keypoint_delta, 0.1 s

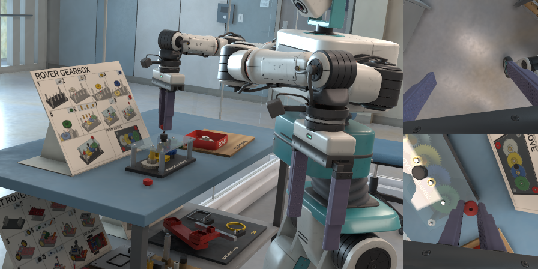R -82 400 1757, 0 100 0, -50 0 87, 23. L 211 358 911, 0 100 0, -26 0 96, 128. Base. Camera 1351, 2 23 97, 100 -8 0

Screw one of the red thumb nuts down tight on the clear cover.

R500506500488499520511500480 B500500500
